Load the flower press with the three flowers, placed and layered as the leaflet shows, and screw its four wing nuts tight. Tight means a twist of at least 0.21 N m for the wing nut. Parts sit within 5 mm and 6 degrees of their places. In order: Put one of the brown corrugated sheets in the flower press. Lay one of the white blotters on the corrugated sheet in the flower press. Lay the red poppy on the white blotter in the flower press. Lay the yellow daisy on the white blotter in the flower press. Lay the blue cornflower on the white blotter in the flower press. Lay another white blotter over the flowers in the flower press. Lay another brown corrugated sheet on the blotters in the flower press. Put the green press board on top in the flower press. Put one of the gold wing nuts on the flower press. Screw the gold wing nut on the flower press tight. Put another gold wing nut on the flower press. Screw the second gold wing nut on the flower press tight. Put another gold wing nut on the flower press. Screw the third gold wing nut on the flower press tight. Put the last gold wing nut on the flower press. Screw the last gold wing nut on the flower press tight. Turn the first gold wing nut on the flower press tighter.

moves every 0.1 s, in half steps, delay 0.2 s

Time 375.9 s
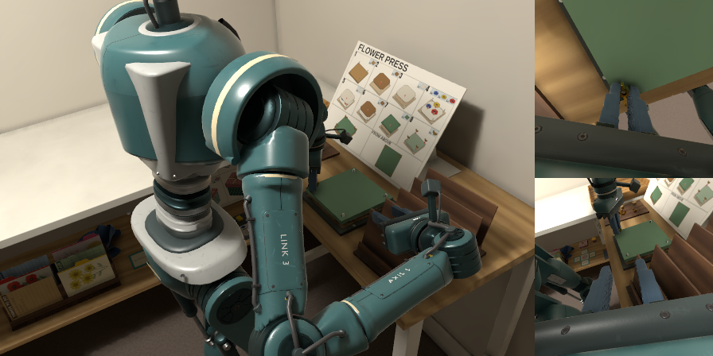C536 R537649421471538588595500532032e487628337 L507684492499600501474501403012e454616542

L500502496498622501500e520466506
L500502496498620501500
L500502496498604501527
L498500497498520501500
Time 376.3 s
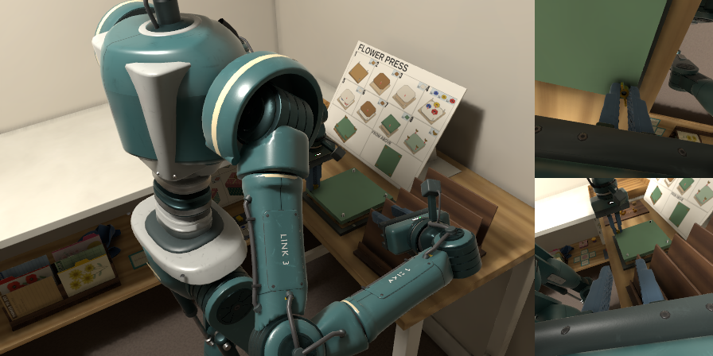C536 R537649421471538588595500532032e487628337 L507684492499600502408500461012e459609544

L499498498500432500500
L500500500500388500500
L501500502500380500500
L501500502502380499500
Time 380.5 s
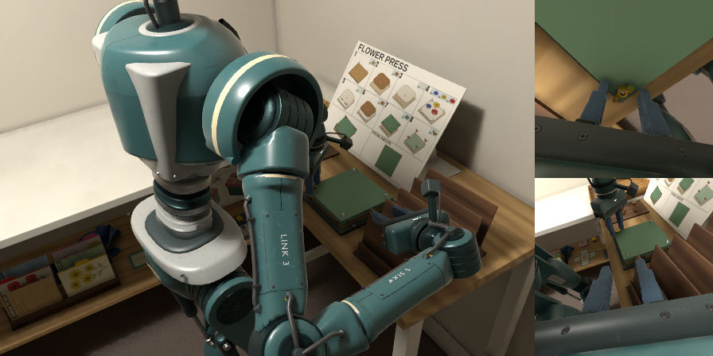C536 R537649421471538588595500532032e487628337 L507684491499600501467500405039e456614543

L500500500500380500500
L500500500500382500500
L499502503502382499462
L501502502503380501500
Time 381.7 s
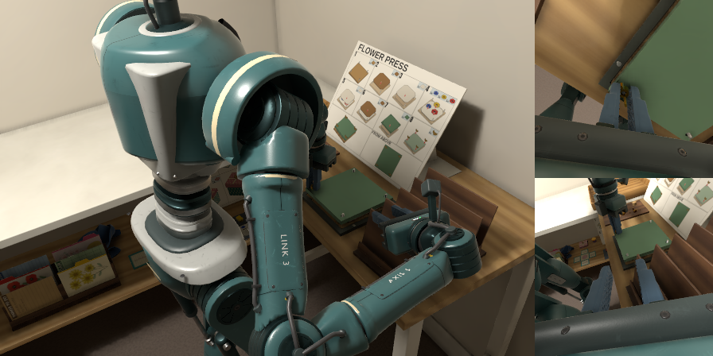C536 R537649421471538588595500532032e487628337 L507685492499600501573502432012e451623539

L499500498498608501500
L499500498498608501500
L499500498498608501500
L498500497498606501500
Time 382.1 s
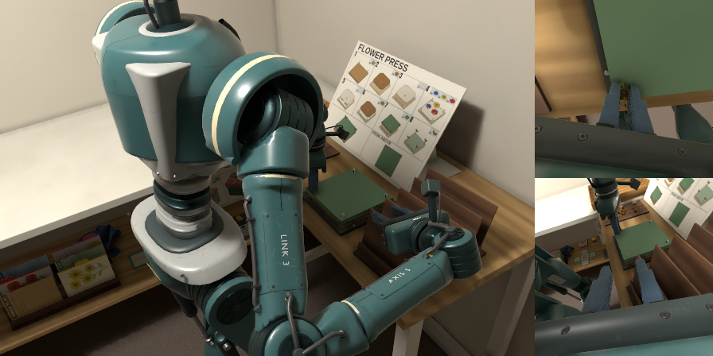C536 R537649421471538588595500532032e487628337 L507685492499600501502501400012e454616542

L498500497498608501500
L498500497498608501500
L498500497498608501500
L498500497497606502500
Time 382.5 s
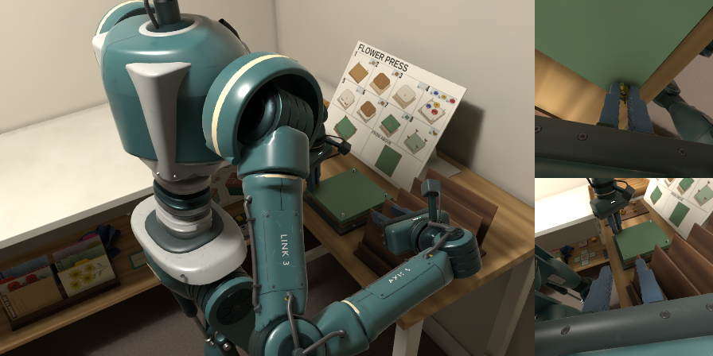C536 R537649421471538588595500532032e487628337 L507685492499600502429501429012e458610544

L498500497497606502500
L497500495498606501500
L497500495498600501500
L497500495498564501500
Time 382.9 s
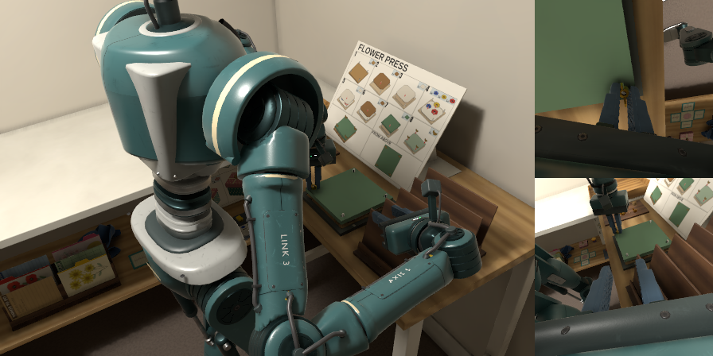C536 R537649421471538588595500532032e487628337 L507685492500600501400500502012e461605544

hold
L497500495499504503500
hold
hold
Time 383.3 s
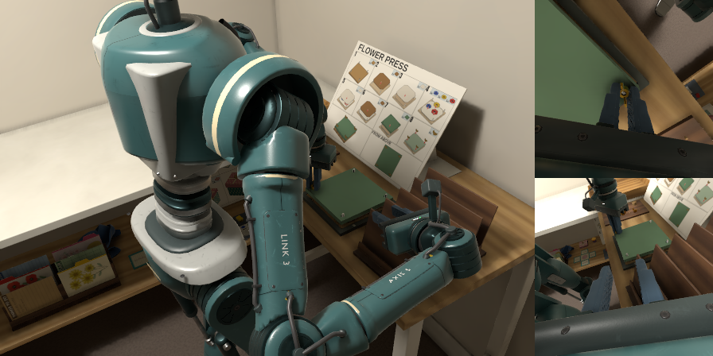C536 R537649421471538588595500532032e487628337 L507685492500600501412499548012e463601544

L497500495498498501510
L497500495498498501509
hold
hold
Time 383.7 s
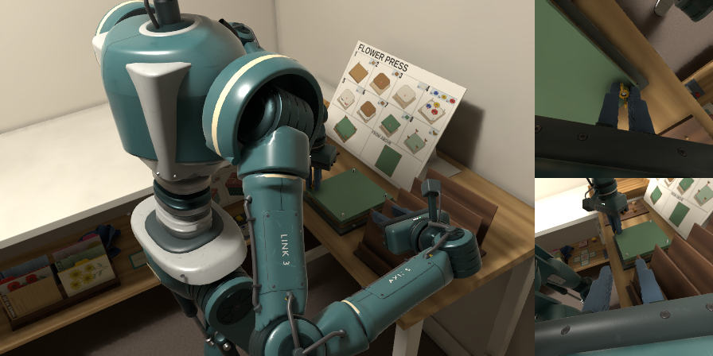C536 R537649421471538588595500532032e487628337 L507685491499600501412499548017e463601544

L501496502500500500510
L501476502
L500456504499494498500
L497456521497468499500e481474523
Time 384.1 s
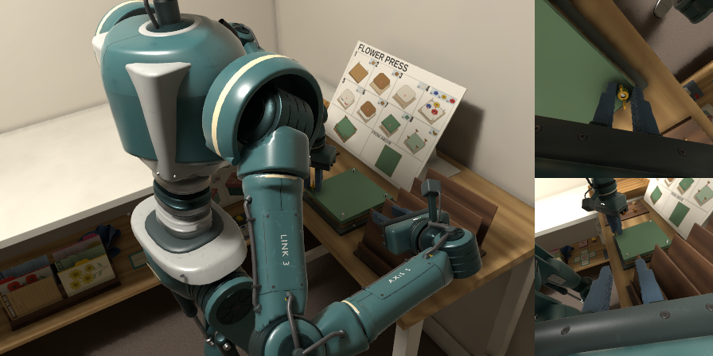C536 R537649421471538588595500532032e487628337 L507684491499600501412499548021e463601544

L494470539497438499500
L492484552500416500500
L490496556501408502500
L492502559499404503500
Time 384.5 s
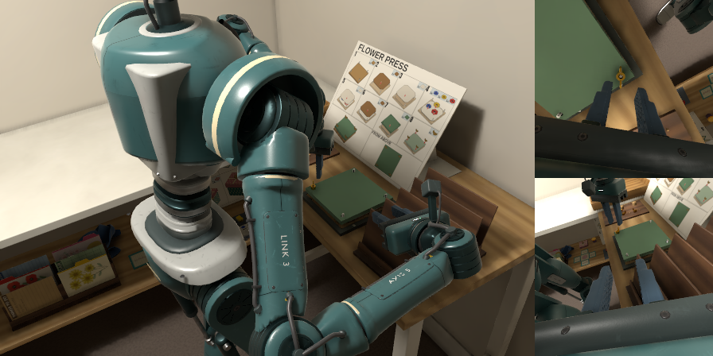C536 R537649421471538588595500532032e487629337 L507676496500600499403500525031e459597549

L491502562501402502500
L490500560501402502500
L490500560500402500500
L490502560500402500500
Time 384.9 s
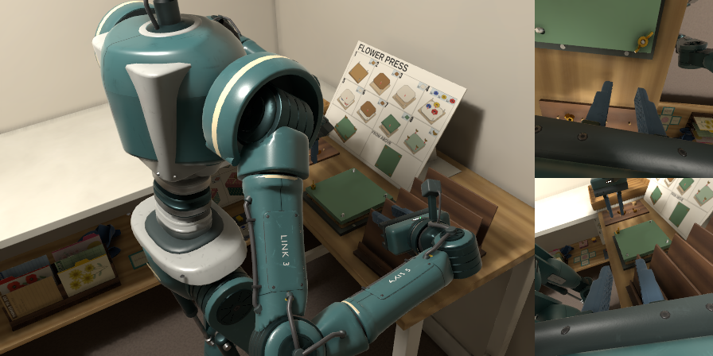C536 R537649421471538588595500532032e487629337 L504676509499600499410499456031e449599554

L492504559501402502500e462502511
L491508557501402502500e468502508
L490512556501404502500e465506508
L491516555500406500500e470510505
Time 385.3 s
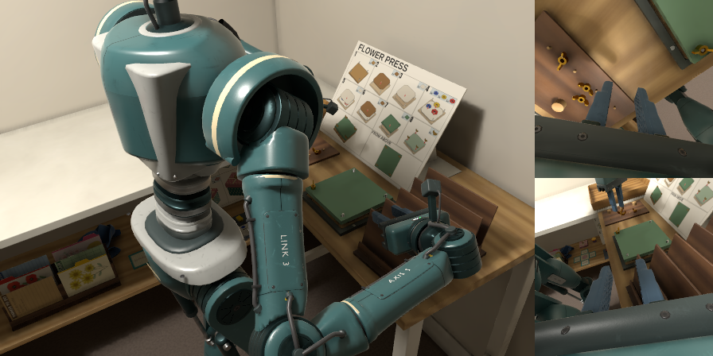C536 R537649421471538588595500532032e487628337 L502676522500600499465499406031e439600557

L493520549500414500500e476508503
L495516538500432500500e484508501
L497512525500454500500
L497506514501476502500
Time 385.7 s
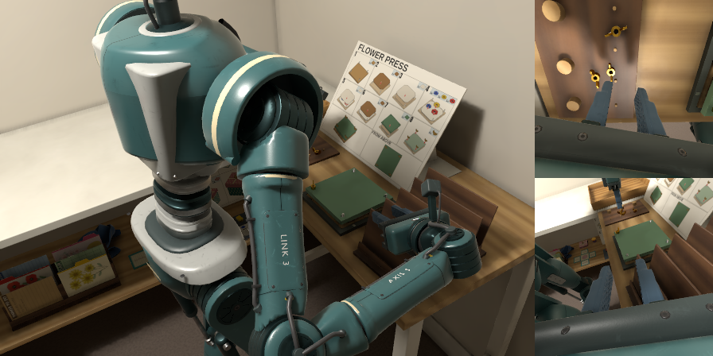C536 R537649421471538588595500532032e487628337 L500679533500600499533499406031e433601558

hold
L502500499500500500500
hold
L500502500500500500479
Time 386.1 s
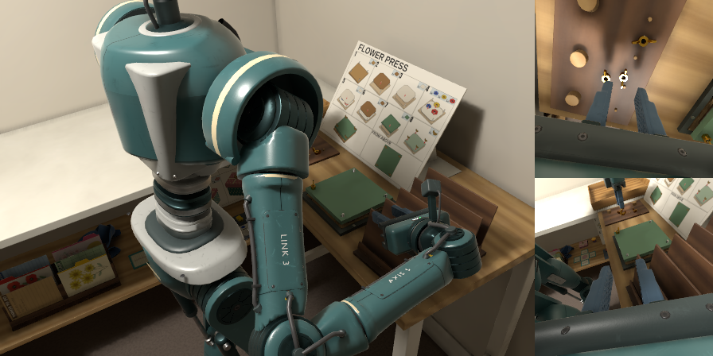C536 R537649421471538588595500532032e487628337 L499681537499600499553500415031e431602558

L501516502
L502530503502500499500
L502532503
L503526501
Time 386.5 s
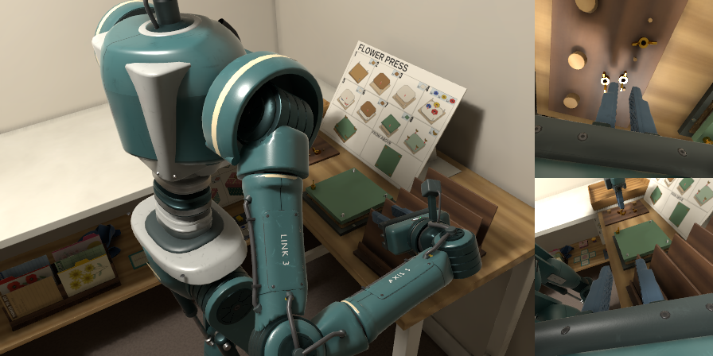C536 R537649421471538588595500532032e487628337 L500683537500600500553500415012e432603558

L500522500
L500518500
L500510500
L500504500
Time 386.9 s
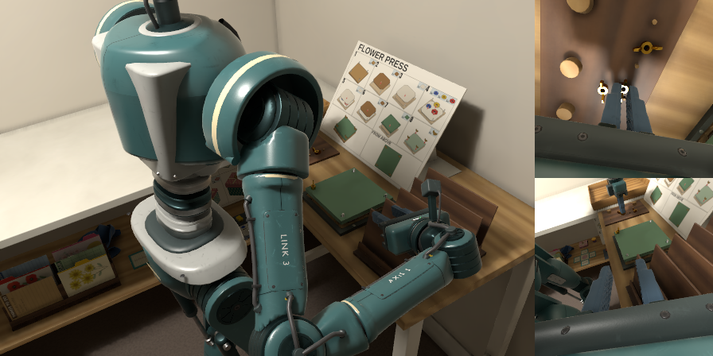C536 R537649421471538588595500532032e487628337 L500689537500600500553500415009e433606557

L500502500500500500491
hold
hold
hold
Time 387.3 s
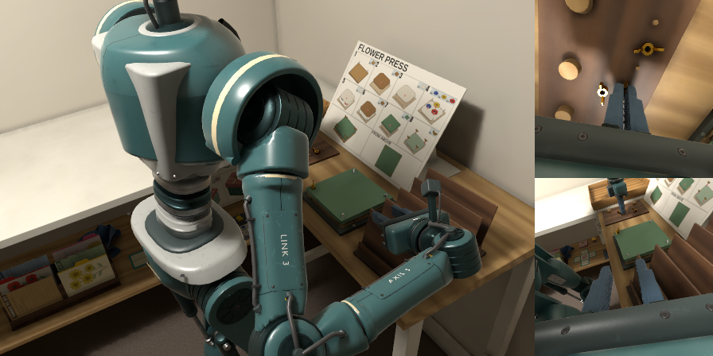C536 R537649421471538588595500532032e487628337 L500689538500600500553500415003e433606556

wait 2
L501476497500494500500
L508452490500488500500
L526440470500474500500
L545446444498458501500
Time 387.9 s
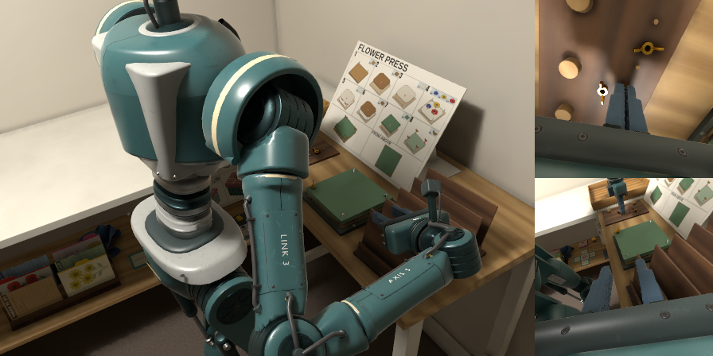C536 R537649421471538588595500532032e487628337 L500688537500600500555500416002e433606557

L565460422498448501500
L577472408500440500500
L582480400501436502500
L580484401500436500500
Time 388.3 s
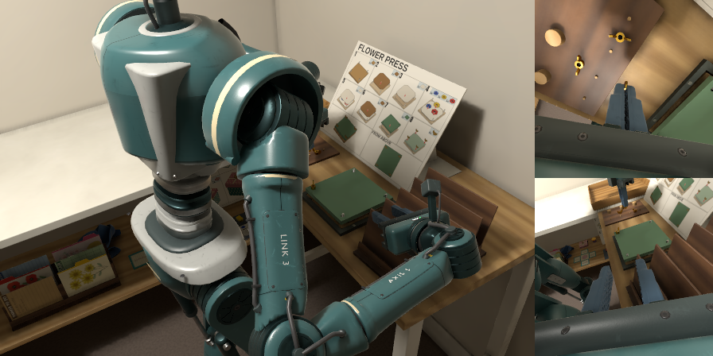C536 R537649421471538588595500532032e487628337 L509677526500600500576500435002e441605554

L580490401500438500500e592510432
L582496400500438500500
L584500401500436500500
L581506403499438498500
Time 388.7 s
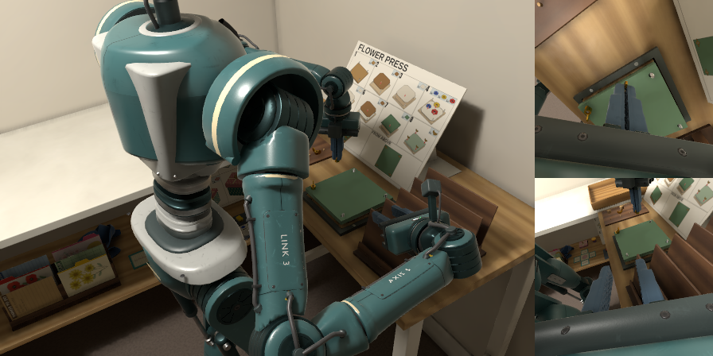C536 R537649421471538588595500532032e487628337 L527673505500600500597500477002e462609541

L572512411499448498500
L563518423500458500500
L550524443500474500500
L534526460499486498500
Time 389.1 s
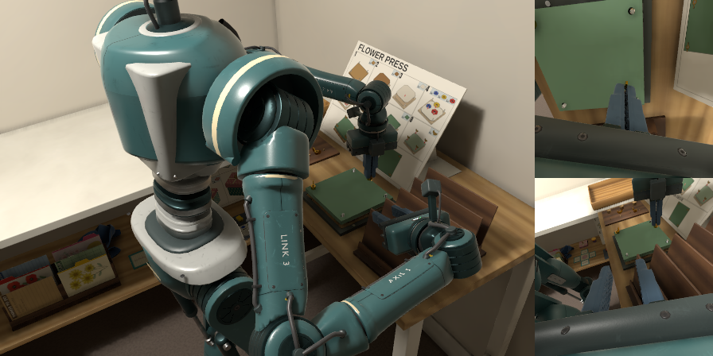C536 R537649421471538588595500532032e487628337 L545674484500600500598500521002e479611519

L516518481
L507506496
hold
hold
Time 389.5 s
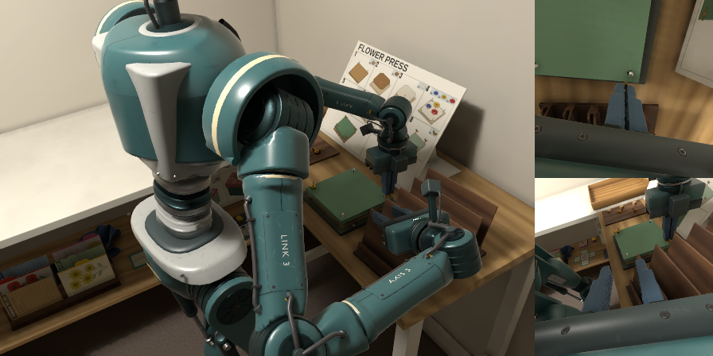C536 R537649421471538588595500532032e487628337 L552679474500600500594500534002e485611505

L499502517502500499500
L497506530
L499508524503500501500
L499510510
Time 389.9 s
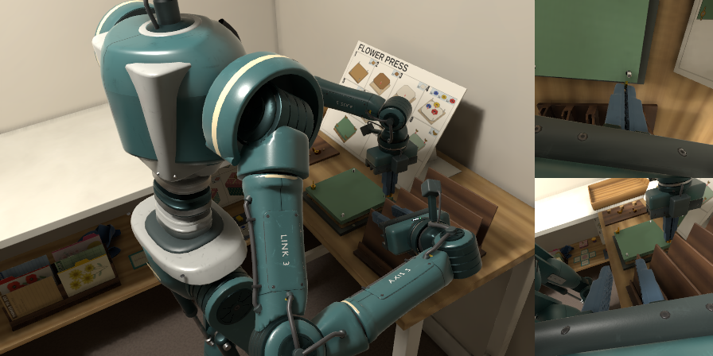C536 R537649421471538588595500532032e487628337 L552679476500600500594500534002e485611506

L500512500
L499514498
hold
L500504500
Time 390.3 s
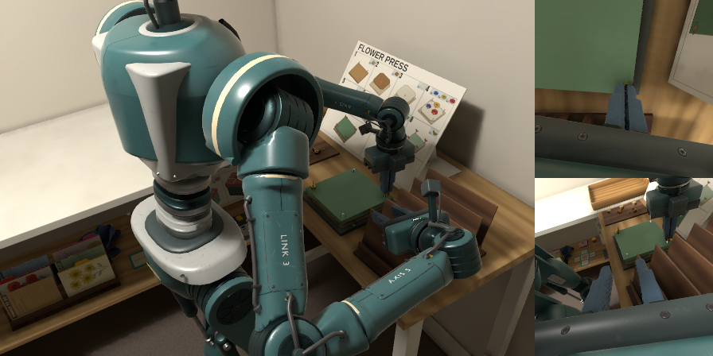C536 R537649421471538588595500532032e487628337 L552681479500600502594499534002e484611507

hold
hold
L500504500500546500500
L500504500500592500500
L500504500500610500500
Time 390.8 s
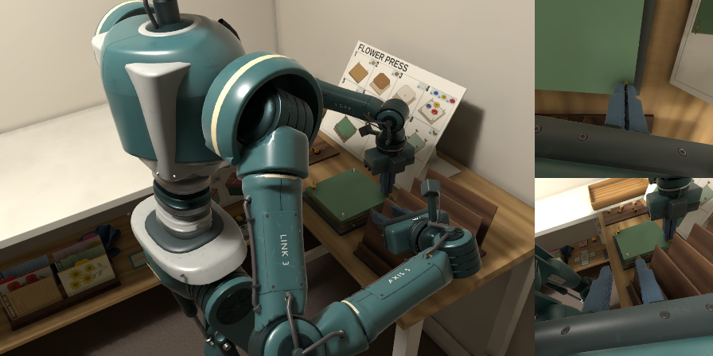C536 R537649421471538588595500532032e487628337 L552682479500600502594499534002e484611506

L500504500500610500500
L500504500500610500500
L498504501500610500500
L498504501500612500500
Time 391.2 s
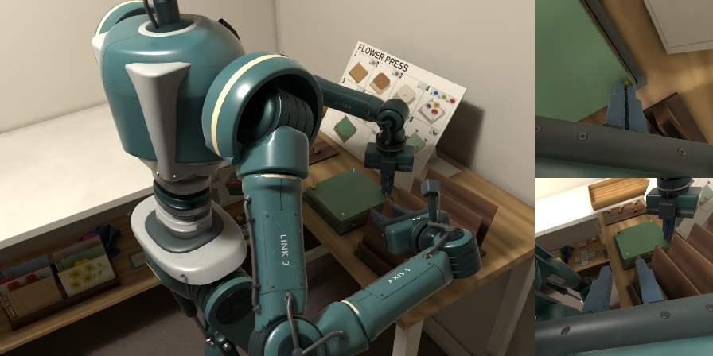C536 R537649421471538588595500532032e487628337 L552682479500600502592500461002e485610507

L498504501500612500500
L497504499501612502500
L497504499501612502500
L498504501500612500500
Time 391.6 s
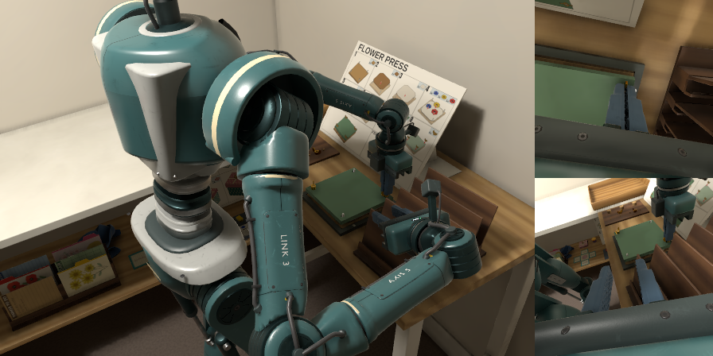C536 R537649421471538588595500532032e487628337 L552682479501600501534501406002e486608508

L498504501500612500500
L498504501501610502500
L498504501501612502500
L498504501500612500500
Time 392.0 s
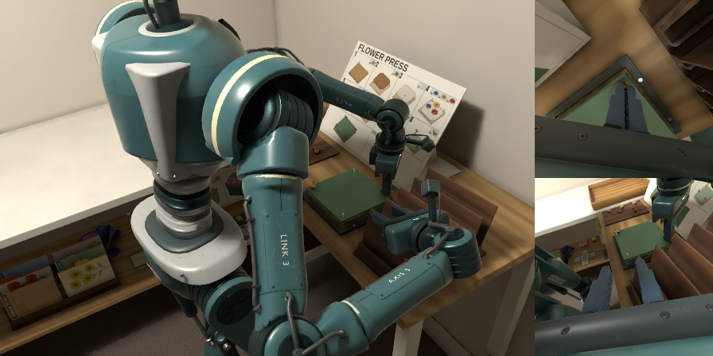C536 R537649421471538588595500532032e487628337 L553682479501600501453502411002e486606508

L498504501500594500536
L498504501501516502500
L498504501499432503500
L497504499498390501500
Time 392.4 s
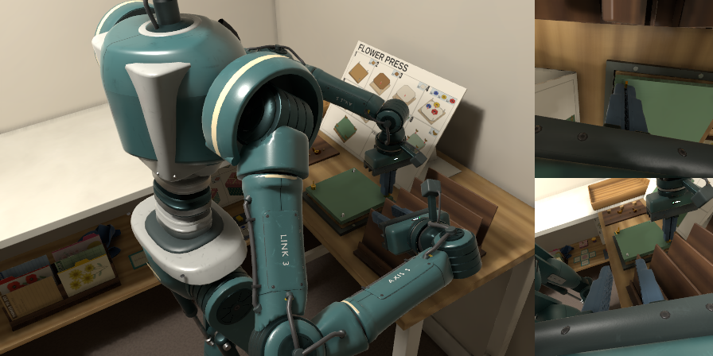C536 R537649421471538588595500532032e487628337 L552682479501600501405501470004e487605508

L498502501500380500500
L500500500500380500500e494514499
L501502502500380500500
L500504500500382500500
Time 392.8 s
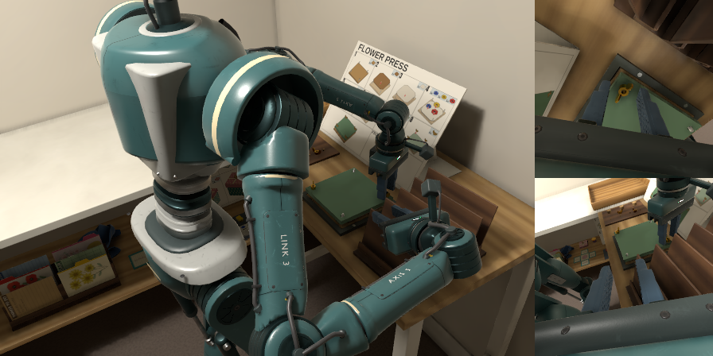C536 R537649421471538588595500532032e487628337 L552682479500600501444501417038e487606508

L501504502502382499500
L500504500500380500500
L500504500500380500500
L500504500501382502500
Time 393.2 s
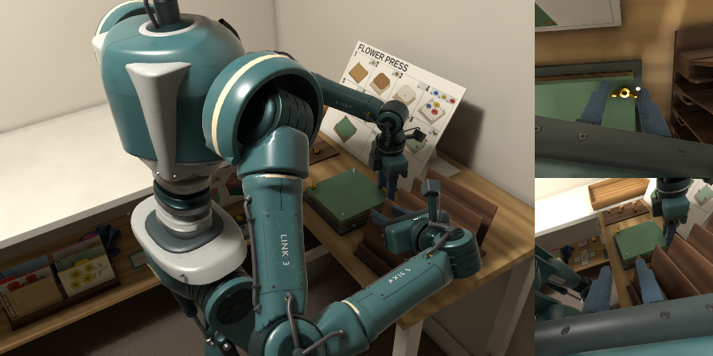C536 R537649421471538588595500532032e487628337 L552683479500600501531501405038e486608507

L502504499500382500462
L500502500500382500500
L498502501500396500500
L500500500500480500500
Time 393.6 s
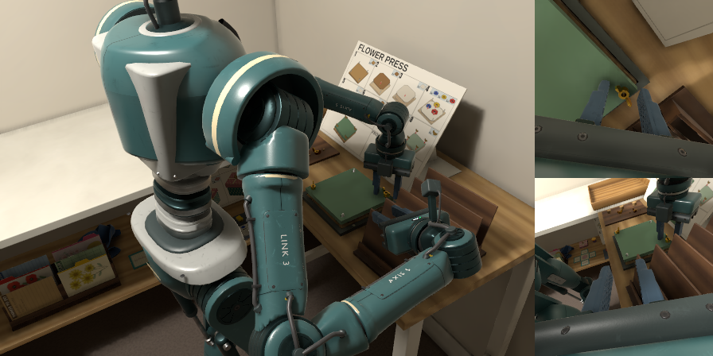C536 R537649421471538588595500532032e487628337 L552684479500600501593500464035e485610506

L500500500500570500500
L500500500500612500500
L500500500500620500500
L500500500500620500500
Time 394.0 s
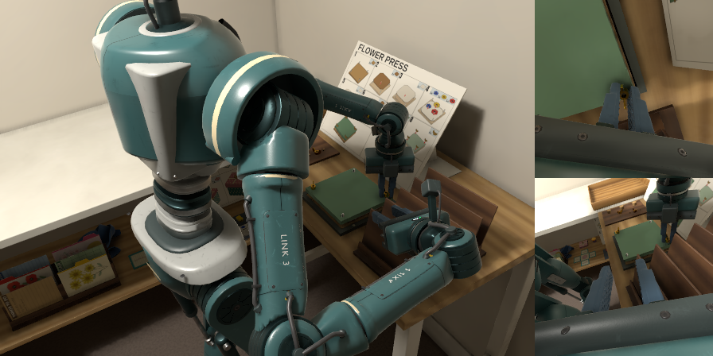C536 R537649421471538588595500532032e487628337 L552684479500600501598500481012e485611506

L500500500500620500500
L498500501500620500500
L498500501500620500500
L498500501500620500500
